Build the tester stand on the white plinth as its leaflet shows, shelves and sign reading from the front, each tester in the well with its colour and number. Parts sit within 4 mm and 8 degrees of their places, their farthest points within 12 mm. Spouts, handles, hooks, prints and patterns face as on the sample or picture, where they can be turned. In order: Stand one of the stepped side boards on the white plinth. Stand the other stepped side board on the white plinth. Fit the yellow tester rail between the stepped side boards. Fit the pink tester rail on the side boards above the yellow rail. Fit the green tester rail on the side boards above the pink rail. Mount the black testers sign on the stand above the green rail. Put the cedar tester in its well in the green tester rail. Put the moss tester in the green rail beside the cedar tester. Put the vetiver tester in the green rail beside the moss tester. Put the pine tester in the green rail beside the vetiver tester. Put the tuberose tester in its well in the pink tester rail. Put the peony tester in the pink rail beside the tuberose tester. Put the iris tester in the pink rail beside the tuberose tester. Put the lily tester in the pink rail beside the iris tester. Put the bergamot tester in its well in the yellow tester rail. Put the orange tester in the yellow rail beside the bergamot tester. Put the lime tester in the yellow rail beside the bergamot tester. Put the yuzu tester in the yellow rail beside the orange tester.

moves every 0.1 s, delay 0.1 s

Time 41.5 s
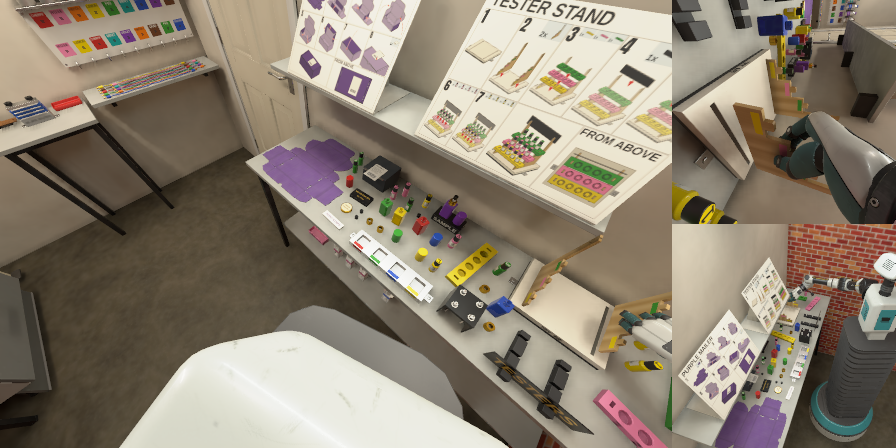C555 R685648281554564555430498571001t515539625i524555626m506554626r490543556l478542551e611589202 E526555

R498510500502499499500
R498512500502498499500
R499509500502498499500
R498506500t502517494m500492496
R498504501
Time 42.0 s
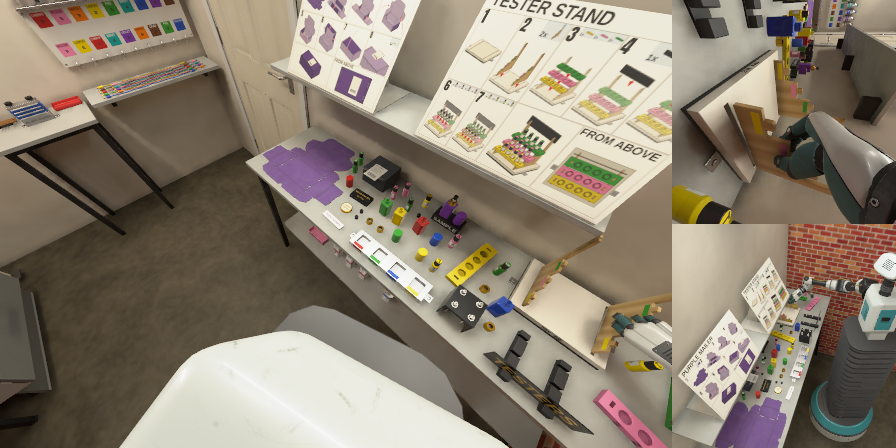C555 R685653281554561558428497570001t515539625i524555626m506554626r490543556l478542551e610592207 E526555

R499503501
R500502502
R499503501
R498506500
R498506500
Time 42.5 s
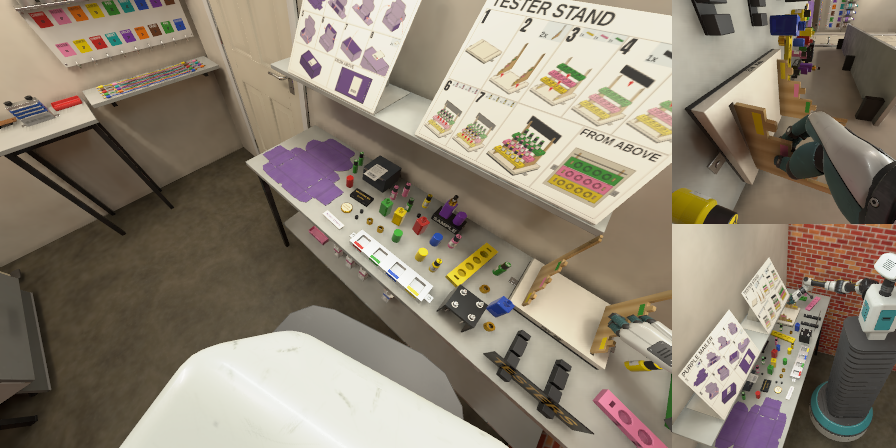C555 R686655281554561558428497570001t514539625i523555626m506554625r490543556l478542551e611593211 E526555

hold
hold
hold
hold
R499496500
R499488500
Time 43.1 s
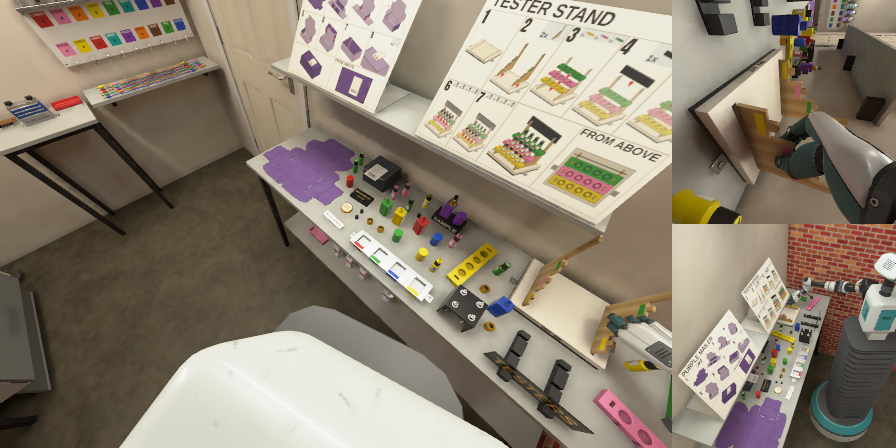C555 R686655281554561558428497570001t514539625i523555625m506554625r490543556l478542551e611593211 E526555

R499479500
R499472500
R497472499
R497474500
R497481500
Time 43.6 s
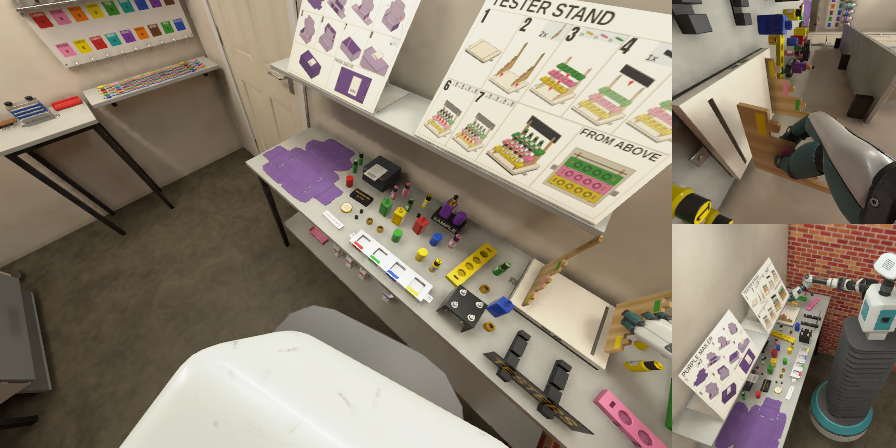C555 R685645281554562558428497570001t515538625i524555626m506554626r490543556l478542551e612588202 E526555

R498486500
hold
R499496500
hold
hold
hold
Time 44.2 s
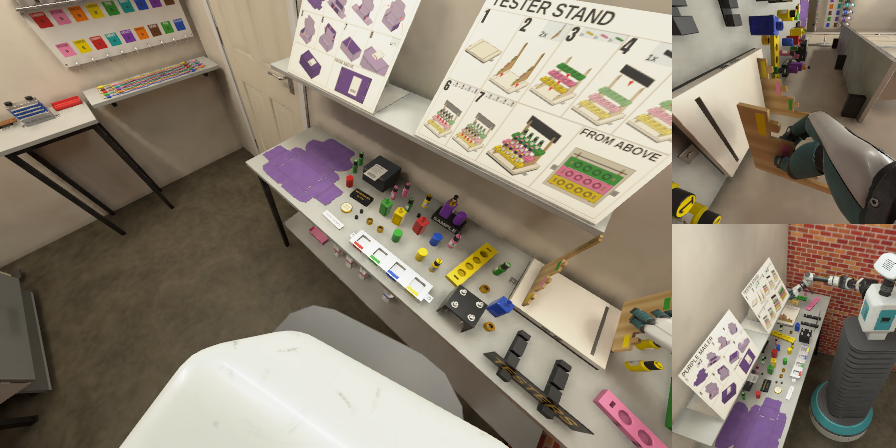C555 R685642281554562558428497570001t515538625i524555625m506554626r490543556l478542551e612586200 E526555

R498506500500500499500
R498514500500499498500
R498521499500499497500
R498521499501499497500
R497518499500499497500
R497513500500499498500
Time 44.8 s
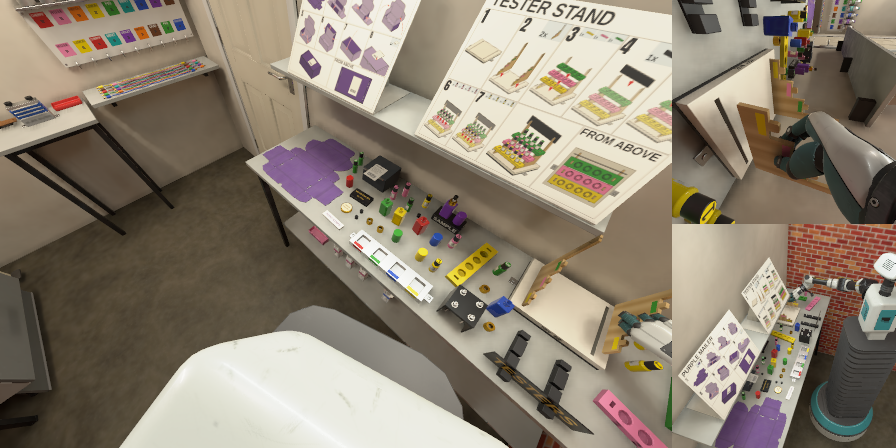C555 R685650281555560559427499569001t515538625i524555625m506554626r490543556l478542551e611590204 E526555

R497509500
R498506501
R500503501
R500502502
R500503501
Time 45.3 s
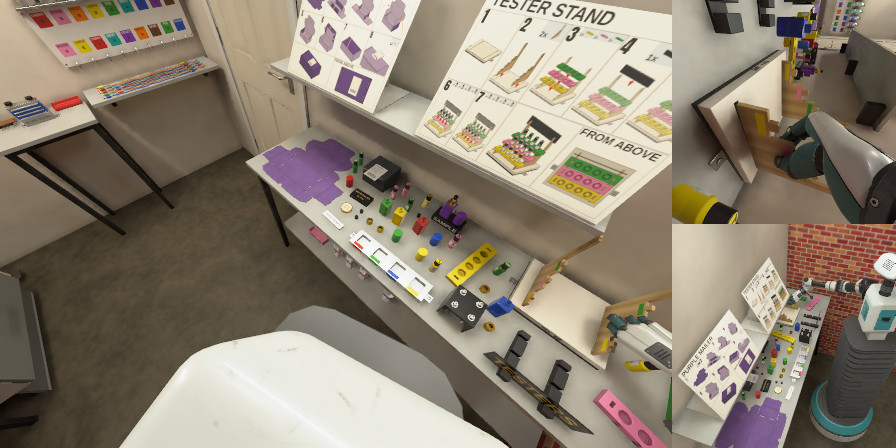C555 R685655281555559559427500568001t515539625i524555625m506554626r490543556l478542551e610593209 E526555

R499506501
R499505501
hold
R497502499
Rt505518493m499491495
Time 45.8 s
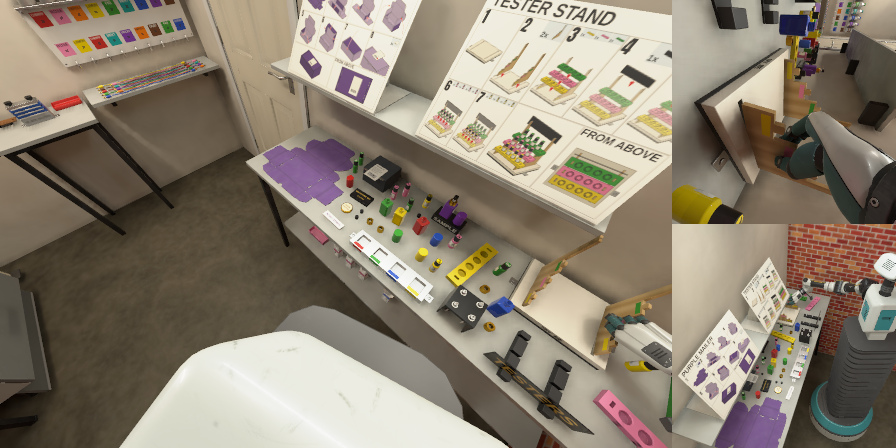C555 R686657282556558559427500568001t514539625i523555625m506554626r490543556l478542551e611593212 E526555

hold
hold
R497505498501500499500t506521491i498491496m499490494
R496509498503501497500t506522491i498490496
R495512498504501496500
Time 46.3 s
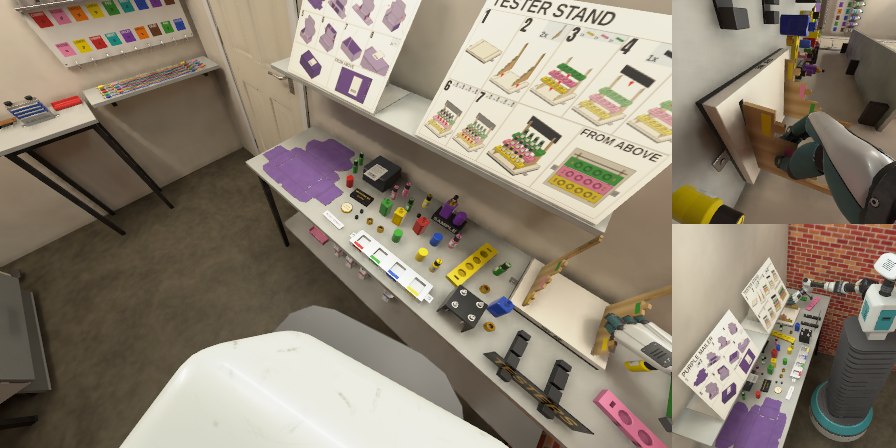C555 R686658281556557560427500568001t514539624i523555625m505554625r490543556l478542551e610594212 E526555

R495513498504501496500m500490495
R497511499503501497500
R497509500502500498500
R497507500501500499500
hold
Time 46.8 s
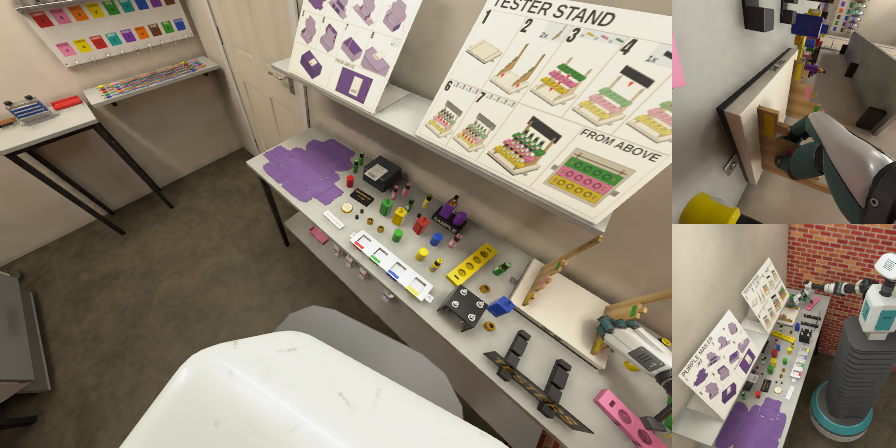C555 R686661281560550563427500569000t514539624i523554625m505554625r490543555l478542551e610595214 E526555

R498503500t503523491i498490496
R497500500
R497499500
hold
hold
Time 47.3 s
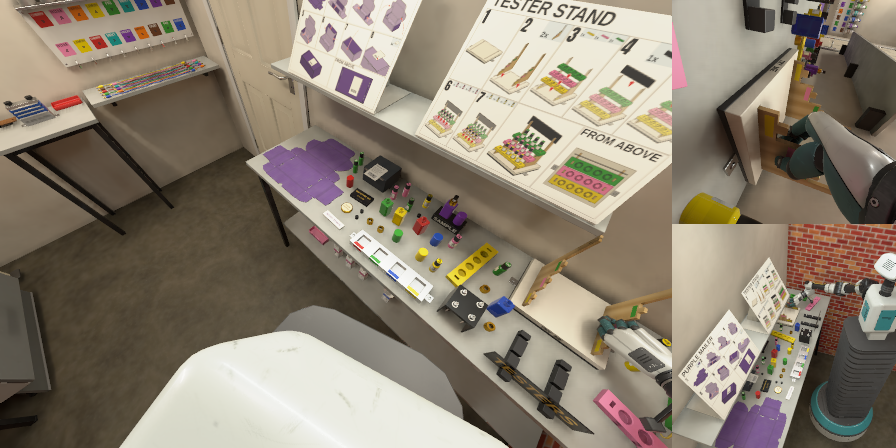C555 R685660281560550563427500569000t514539624i523554625m505554625r490543556l478542551e609595212 E526555

hold
hold
R498499500 E492500
E469500
E436500
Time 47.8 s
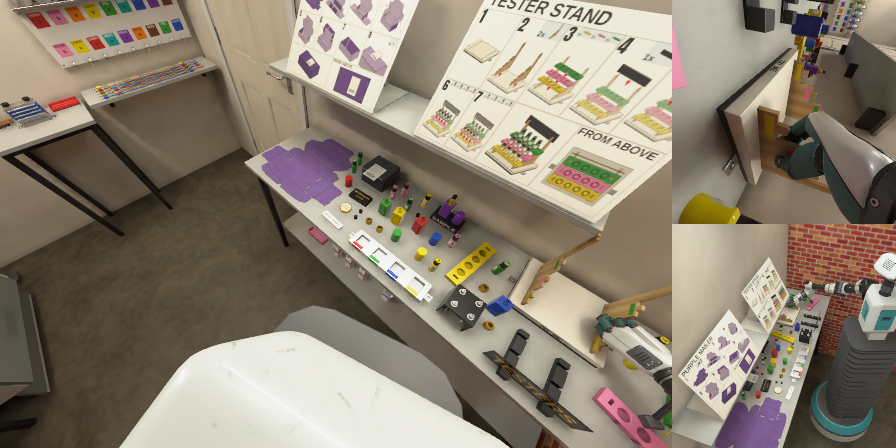C555 R683660288558550565425500566000t514539624i524554625m505554625r490543556l478542551e610595216 E524555

E404500
E386500
E385500
E403500
E435500
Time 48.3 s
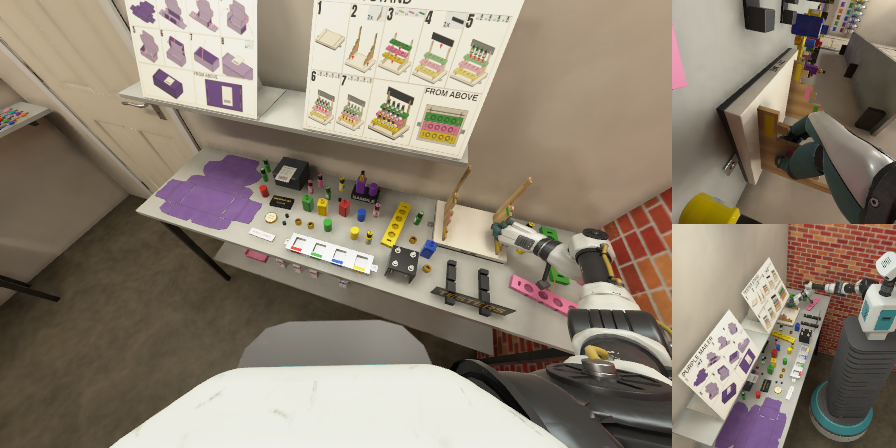C555 R629660375516550585402500518000t514539624i524554625m505554625r490543556l478542551e604595275 E493555

hold
hold
hold
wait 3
R498498499
hold
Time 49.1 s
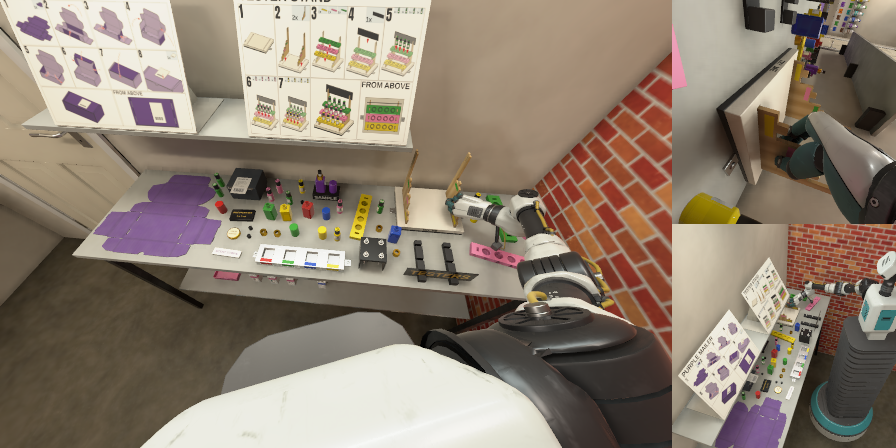C555 R612660389505550587400500506000t514539624i524554625m505554625r490543556l478542551e598595287 E486555

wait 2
Rt504521491
Rt502510497i499495499m500495498
Rt500499500i500501500m500501500
Rt500498500i500502500m500502500
Rt500496500i500505500m500504500
Rt500490499i501511500m500510499r500498502l500499502
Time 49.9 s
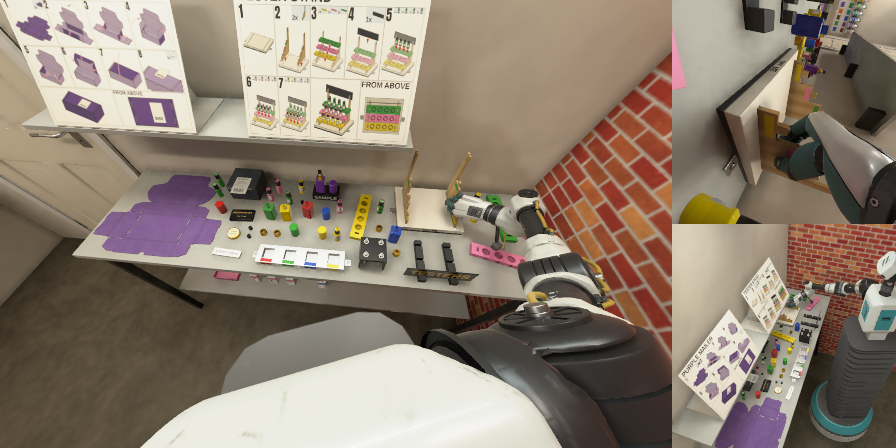C555 R612660389505550587400500506006t514536625i524557626m506557625r490543556l478542551e598595287 E486555

Rt501490500i500509500m500509500r500499505l500499503
Rt501494500r500497507l501498506
Ri500501500m501502501r500499510l500499503
R499494499l501498504
R499487499t500501500r500501508l501499503
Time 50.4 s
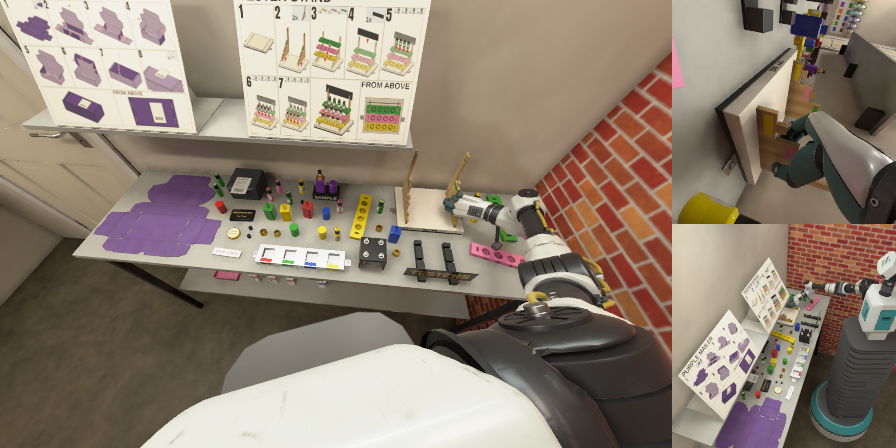C555 R612660389505550587400500506023t515528625i524565626m506566626r490540565l478540556e599595287 E486555

R498475498498500500500r500501506l501499503
R496464495495499501500r500500501
R493463492492499502500r500500498l500500501
R489472491489499502500r500500498
R489484493489499502500r500500498
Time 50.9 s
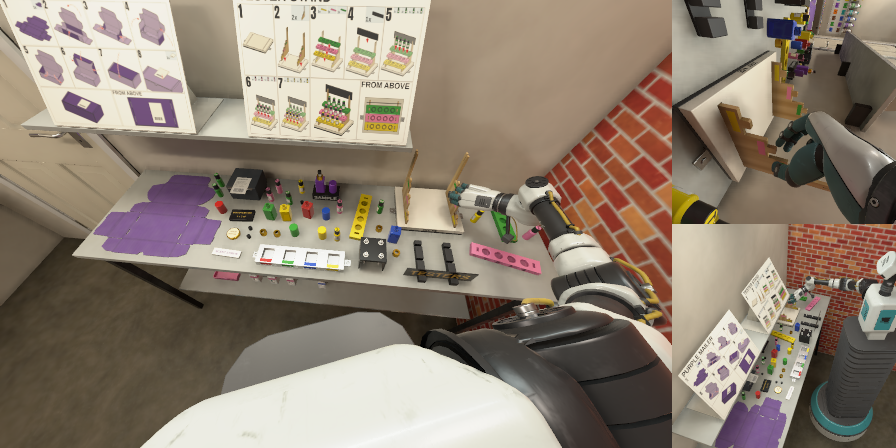C555 R610648387504557582400499505022t515528625i524565626m507566626r490541568l479539559e607589279 E486555

R491490496491500501500
R494494498495500501500
hold
Rr500500499
R499498499500500500500
hold
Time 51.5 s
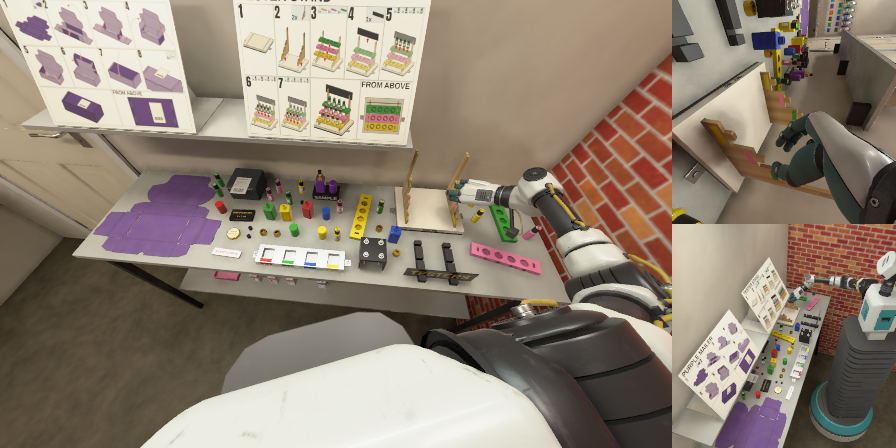C555 R608645385502565576400497505022t515528625i524565626m507566626r490541566l479539560e610586277 E486555

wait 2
Rt500495501i499507502m499496497
Rt500482502i498521502m499483484
Rt500470501i495530501m499477465
Rt500467498i492532496m500483459
Rt500475496i494521495m501496469
Ri496510497m501501483
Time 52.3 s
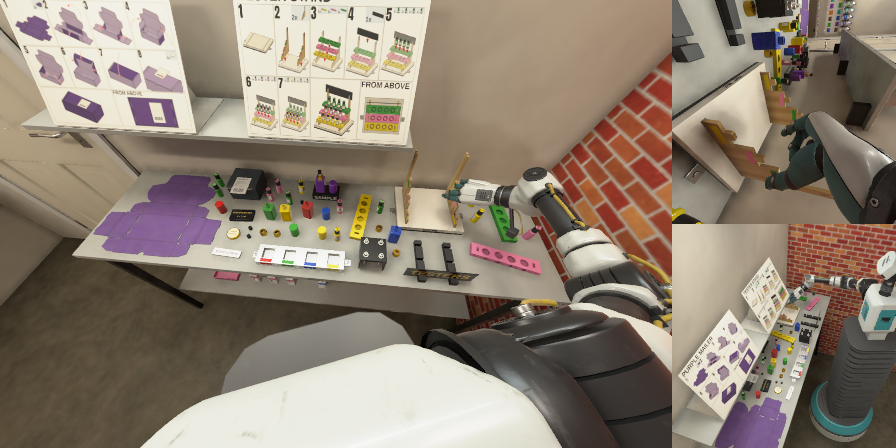C555 R608645385502565576400497505053t515501626i519596627m505543592r490541566l479539560e610586277 E486555

hold
Rm500500496
R498498500t500506501i499497501
R492497501497502501500t500517502i499484502m500500499
R484495502494504503500t501517501
